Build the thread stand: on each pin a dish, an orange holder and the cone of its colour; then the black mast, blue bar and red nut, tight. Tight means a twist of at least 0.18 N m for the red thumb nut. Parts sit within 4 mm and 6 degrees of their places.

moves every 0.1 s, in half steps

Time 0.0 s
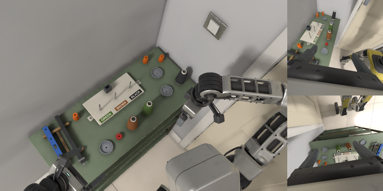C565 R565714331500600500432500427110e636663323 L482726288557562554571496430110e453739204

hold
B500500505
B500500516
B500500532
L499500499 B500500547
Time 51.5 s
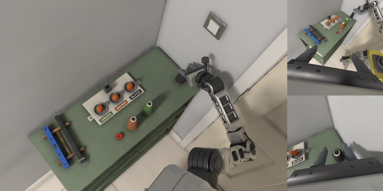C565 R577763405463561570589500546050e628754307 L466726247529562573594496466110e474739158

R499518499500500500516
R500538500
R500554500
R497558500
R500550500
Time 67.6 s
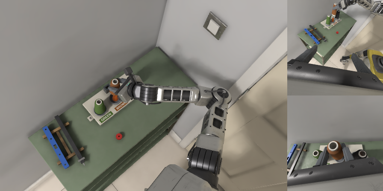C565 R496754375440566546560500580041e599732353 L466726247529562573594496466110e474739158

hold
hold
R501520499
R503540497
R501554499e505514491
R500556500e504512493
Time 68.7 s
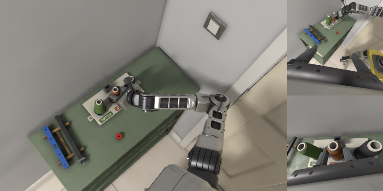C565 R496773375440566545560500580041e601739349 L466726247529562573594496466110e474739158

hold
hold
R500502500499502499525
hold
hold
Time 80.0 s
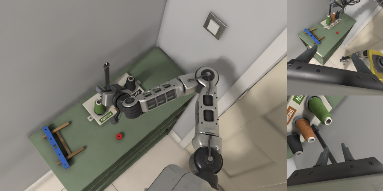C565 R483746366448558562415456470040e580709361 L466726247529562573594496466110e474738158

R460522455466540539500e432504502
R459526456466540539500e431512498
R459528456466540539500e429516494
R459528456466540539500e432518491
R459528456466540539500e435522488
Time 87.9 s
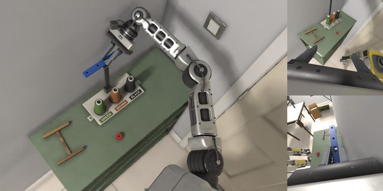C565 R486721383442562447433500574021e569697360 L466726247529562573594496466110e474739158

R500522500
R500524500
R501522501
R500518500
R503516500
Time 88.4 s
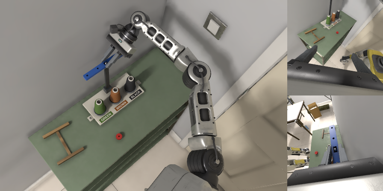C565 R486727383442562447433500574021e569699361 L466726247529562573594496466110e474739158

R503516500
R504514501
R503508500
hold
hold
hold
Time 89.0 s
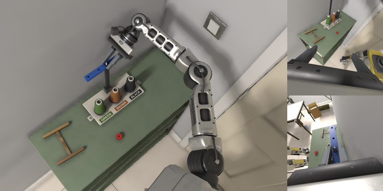C565 R487729383441561447433500574021e570700361 L466726247529562573594496466110e474739158

R500502500500500500523
hold
hold
R500500500
R503486497
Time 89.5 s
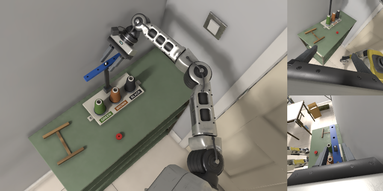C565 R487730383441561447433500574044e570701361 L466726247529562573594496466110e474739158

R507462493
R514434485
R518414481
R520404475501502499500
R522402471501504499500
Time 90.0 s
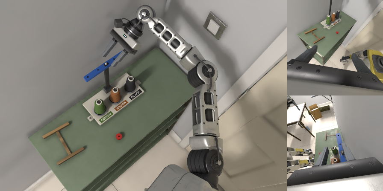C565 R491712379441562448434500575044e575697361 L466726247529562573594496466110e474739158

R522434465501512496500
R517490456504524493500
R515528449507532490500
R514556447507536490500
R510576446505538489500
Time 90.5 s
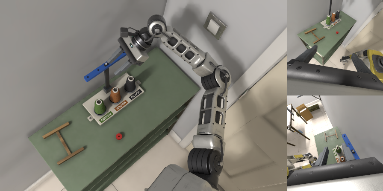C565 R495710367436568466453500588044e590704359 L466726247529562573594496466110e474739158

R507590449504538487500
R508594450505536486500e541544486 Le500502500
R510594452502536486500
R508592453501536487500
R510594452501538484500
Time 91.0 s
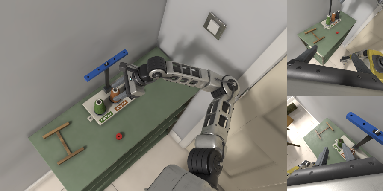C565 R497735354437577491486500599044e601714356 L466726247529562573594496466110e474739158

R510594452501538484500
R511594453500538486500
R511592453498538487500
R513592451497538486500
R511592450497538486500
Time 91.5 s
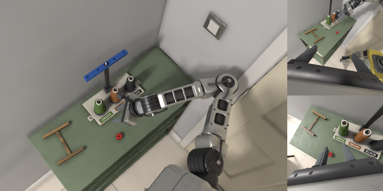C565 R500760340448585511521500598044e597711357 L466726247529562573594496466110e474739158

R511592453497538486500
R511590453495538487500
R510576457495532490500
R507556469496524493500
R504530484496516496500
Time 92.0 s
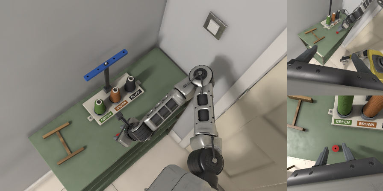C565 R503781329462590521549500587044e575707361 L466726247529562573594496466110e474739158

R503510494
hold
R500500500
hold
hold
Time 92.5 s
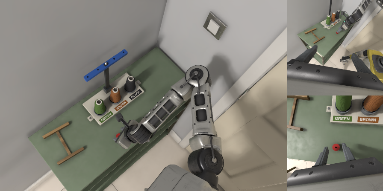C565 R503783328464591522551500586044e573707361 L466726247529562573594496466110e474739158

hold
hold
hold
R500520500500500500504
R500538500e492520500 Le500500500
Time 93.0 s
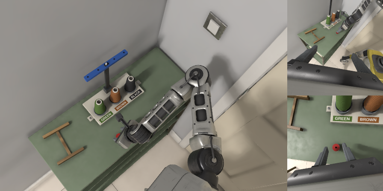C565 R503784328464591521551500586048e573708361 L466726247529562573594496466110e474739158

R501542501
R501534501
R500518500
hold
hold
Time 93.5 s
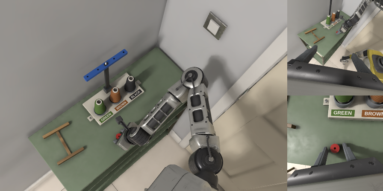C565 R503791328464591522551500586048e571711361 L466726247529562573594496466110e474739158

R500500500
hold
R500500500500500500468
hold
hold
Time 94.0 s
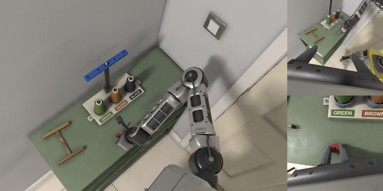C565 R503791328464591522551500586024e571711361 L466726247529562573594496466110e474739158

hold
hold
R497482506500494500500
R495456517500486500500
R494432533500476500500
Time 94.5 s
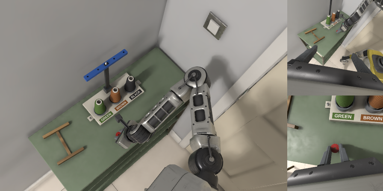C565 R503787330463591520547500588024e575710361 L466726247529562573594496466110e474739158

R490416546500464500500
R488410557500458500500
R486412561501454501500
R486414561503452500500
R488414560501450499500
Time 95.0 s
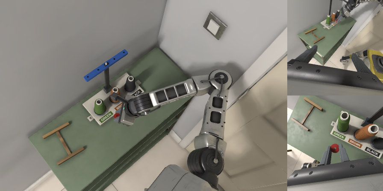C565 R500764345458590505511500599024e593709359 L466726247529562573594496466110e474739158

R488412560500450500500
R489412561500450500500
R489414561501450499500
R488414560501450499500
R489414561500450500500
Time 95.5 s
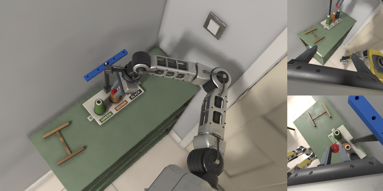C565 R497740361461591486466500594024e588706360 L466726247529562573594496466110e474739158

R489414564500452500500e439462506
R482424566501458501500e428452504
R471438569503466500500
R464458565503476500500
R462480555500486500500
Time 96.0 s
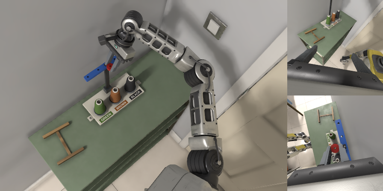C565 R491721378468590472435500576024e568694360 L466726247529562573594496466110e474739158

R473494538
R488500519503500500500
hold
hold
hold
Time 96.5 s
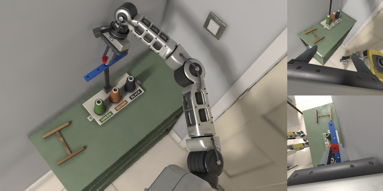C565 R487720383468591472433499574024e561692359 L466726247529562573594496466110e474739158

hold
R500502500
R500506500
R500510503
R500512503499500499500
R501512501
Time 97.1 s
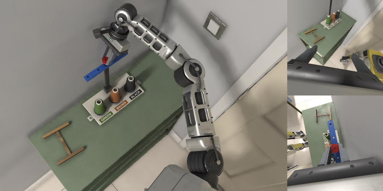C565 R487722384469591472433500575024e561693359 L466726247529562573594496466110e474739158

R500510500
R500510500
R500510500
R500508500
R500508500
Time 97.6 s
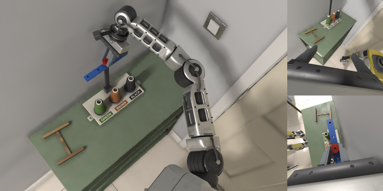C565 R487725384469591472433500574024e561694359 L466726247529562573594496466110e474739158

R500508500
R500508500
hold
R500500500
hold
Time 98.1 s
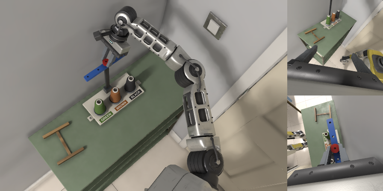C565 R487725384469591472433500575024e562694359 L466726247529562573594496466110e474739158

hold
hold
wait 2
R500500500500528500500
R500500503500558500500
R502502504500582500500
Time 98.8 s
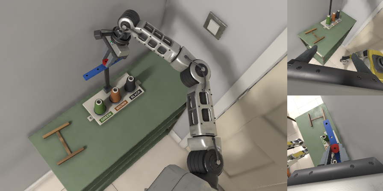C565 R487725384462591482457500590024e567696360 L466726247529562573594496466110e474739158

R500502503500598500500
R500502503500606500500
R502502504500608500500
R502502504500608500500
R502502504500608500500e483482498
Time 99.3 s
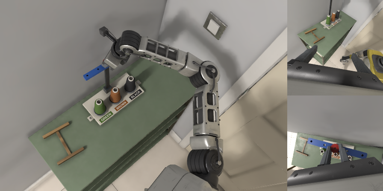C565 R488725385463591521550500586024e576698361 L466726247529562573594496466110e474739158

R500502503500610500500
R503502503500612500500
R504502501500612500500
R504502501500614500500e424466484
R503502500500614497500
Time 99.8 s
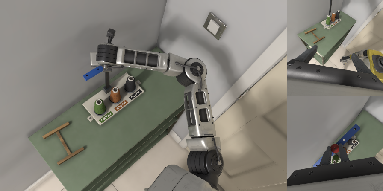C565 R488725385499591542600501500024e562691358 L466726247529562573594496466110e474739158

R503502500500610497500
R504502498501594499500
R504502498501574499500
R501502499500544500500
R501502499499518499500
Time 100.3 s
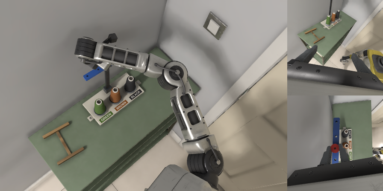C565 R489725385526591533579501438024e545687353 L466726247529562573594496466110e474739158

hold
hold
R501502501499472499513
R500502503499440499500
R500502503500414500500
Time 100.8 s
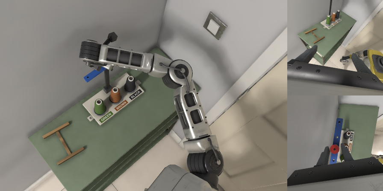C565 R489726385516591539593500463037e549688355 L466726247529562573594496466110e474739158

R497498503500396500500e579510524
R497498500500390500500
R496500499500388500500
R497500500500388500500
R499500499500388500500
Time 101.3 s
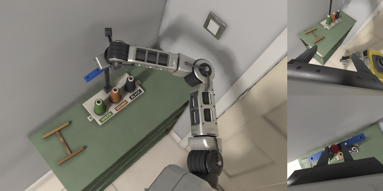C565 R488725385475591534580500560037e570694360 L466726247529562573594496466110e474739158

R499500499500390500500
R497500497500392500500
R497500497501392499500e511502500
R499500499501392499500
R499500499500392500500
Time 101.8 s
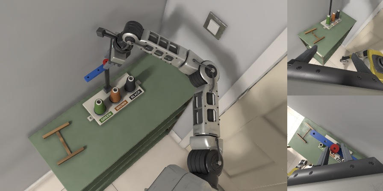C565 R488725384458591497493500600037e575697361 L466726247529562573594496466110e474739158

R500502497500394500500
R500500497501408501500
R501500496501428501500
R500500497500454500500
R500500500
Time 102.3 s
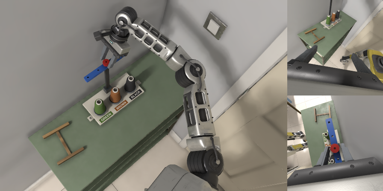C565 R488725384469591471433500575037e562695359 L466726247529562573594496466110e474739158

hold
hold
hold
hold
hold
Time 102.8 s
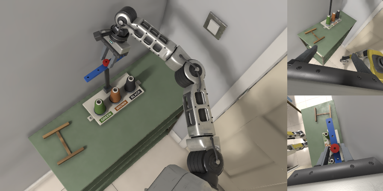C565 R488725384469591472433500575037e562695359 L466726247529562573594496466110e474739158

R500500500500528500479
R500500500500558500500
R501500501500582500500
R500500503500598500500
R500500503500606500500e547504500
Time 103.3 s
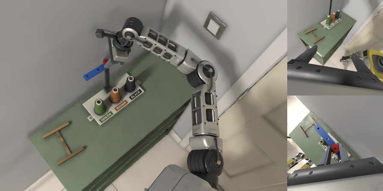C565 R488725384458591497493500600026e574698361 L466726247529562573594496466110e474739158

R500500503500608500500
R500500503500608500500
R500500503500608500500
R501500501500610500500
R501500501500612500500
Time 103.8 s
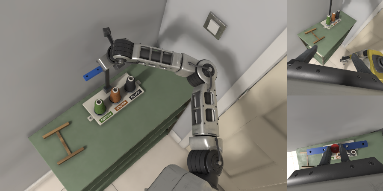C565 R488725384475591534581500559025e573695360 L466726247529562573594496466110e474739158

R501500501500612500500e435464488
R503500500500612500500
R504500501500614500500
R503500500500612500500
R501500499500596500500
